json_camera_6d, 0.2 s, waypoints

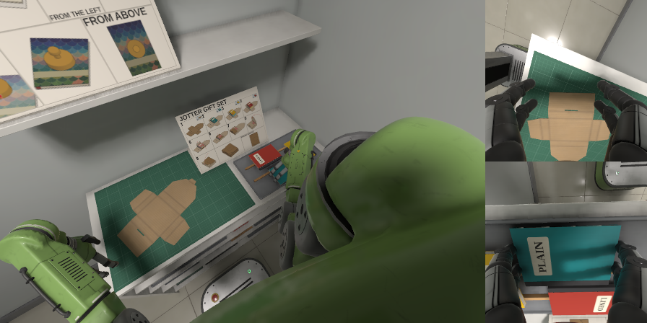R 217 42 924, -6 49 87, -84 45 -31, 126, tips 18 -80 143, 18 80 143, -18 80 143, -18 -80 143. L -479 324 620, 0 57 82, -80 -49 34, 96, tips 18 56 147, 18 -56 147, -18 -56 147, -18 56 147. Base. Camera 1651, 0 -57 -82
{"right": {"position": [0.217, 0.042, 0.924], "rotation": [0.538, 0.750, -0.385, -0.841, 0.445, -0.308], "gripper": 0.126, "thumb": [0.018, -0.080, 0.143], "index": [0.018, 0.080, 0.143], "middle": [-0.018, 0.080, 0.143], "ring": [-0.018, -0.080, 0.143]}, "left": {"position": [-0.479, 0.324, 0.620], "rotation": [-0.595, 0.659, -0.460, -0.804, -0.489, 0.339], "gripper": 0.096, "thumb": [0.018, 0.056, 0.147], "index": [0.018, -0.056, 0.147], "middle": [-0.018, -0.056, 0.147], "ring": [-0.018, 0.056, 0.147]}, "base": [0.000, 0.000, 0.000]}

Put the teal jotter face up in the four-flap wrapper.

{"right": {"position": [0.216, 0.034, 0.911], "rotation": [0.542, 0.747, -0.384, -0.838, 0.448, -0.311], "gripper": 0.126, "thumb": [0.018, -0.067, 0.148], "index": [0.018, 0.059, 0.150], "middle": [-0.018, 0.060, 0.149], "ring": [-0.018, -0.058, 0.149]}, "left": {"position": [-0.479, 0.324, 0.620], "rotation": [-0.595, 0.659, -0.460, -0.804, -0.489, 0.339], "gripper": 0.096, "thumb": [0.018, 0.056, 0.146], "index": [0.018, -0.056, 0.147], "middle": [-0.018, -0.056, 0.147], "ring": [-0.018, 0.056, 0.147]}, "base": [0.000, 0.000, 0.000]}
